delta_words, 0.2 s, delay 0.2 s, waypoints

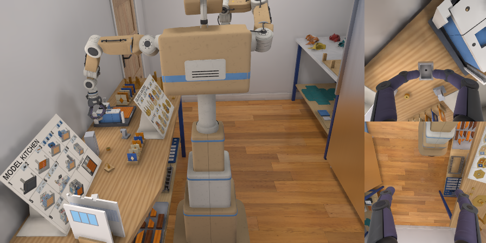R 235 564 1833, 0 100 0, -100 0 7, 126, tips 0 -74 146, 0 74 147. L -583 846 1626, 0 100 0, 65 0 76, 23, tips 0 22 130, 0 -18 131. Base. Camera 959, -3 49 87, 100 7 0

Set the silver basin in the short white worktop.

R up 4 tipaway 0 L up 3 tipaway 0 close 15t500493497i500511495
